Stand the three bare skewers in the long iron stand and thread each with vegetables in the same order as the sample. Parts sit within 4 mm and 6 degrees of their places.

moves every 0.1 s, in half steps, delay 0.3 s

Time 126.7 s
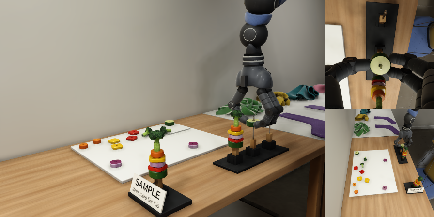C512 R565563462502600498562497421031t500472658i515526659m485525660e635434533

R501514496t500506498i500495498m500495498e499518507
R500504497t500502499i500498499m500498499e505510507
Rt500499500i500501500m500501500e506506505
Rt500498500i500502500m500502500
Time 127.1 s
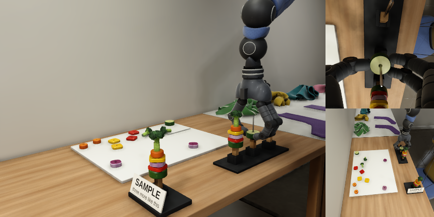C512 R565572463502600498562497421031t500472658i515526659m485525660e631439535

Rt500497500i500503500m500503500
Rt500496500i500504500m500504500
Rt500495500i500506500m500507500
Rt500497501i500504500m500505500
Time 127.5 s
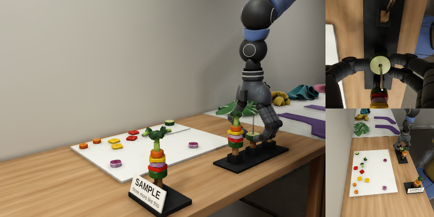C512 R565572463502600498562497421034t500470658i515527660m485526660e631440535

hold
hold
hold
hold
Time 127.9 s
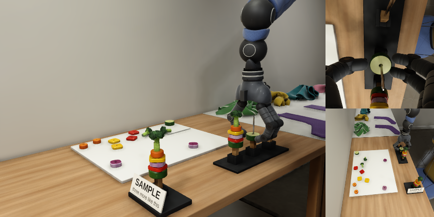C512 R565572463502600498562497421044t500466658i515533660m485532660e631440535

R501488496
R501474496
R501452498e528476497
R501432498t500501500i500499500m500499500e536464493
R497414498i500498499m500498499e541456489
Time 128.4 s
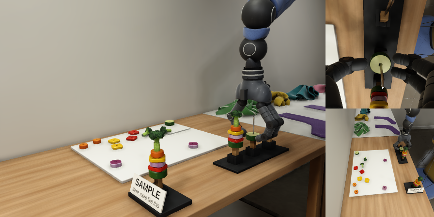C512 R565571462502600498562497421045t500465659i515533660m485533660e631440535

R490408503500504500500i500499500m500499500e541456487
R468422518501516498500e521466489
R444442532501528498500e499478489
R429464541500534497500e483490492
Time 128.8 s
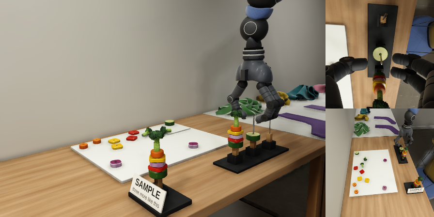C512 R565555463501600498561498421043t500466659i515532659m485532660e638431533

R424476545501534498500e474498495
R423486546503534500500e467502494
R422492548503536500500e461506495
R423498549503536500500e458510495
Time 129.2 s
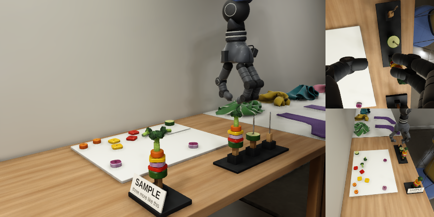C512 R552544471502600497543497410043t500466659i515532660m485532660e638425530

R422502548503534502500e455510493
R419506548503536502500
R419506548503536502500
R420510549503534502500
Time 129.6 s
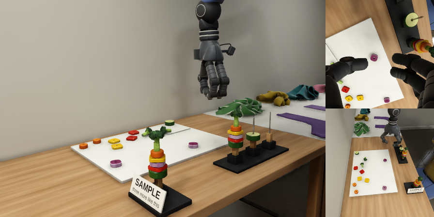C512 R534543482503600497517497402043t500466659i515532660m485532660e629426528

R420512549504534501500e441518487
R419516548504536501500e438518485
R419518548503536502500e440526486
R422522548503536502500e440532486
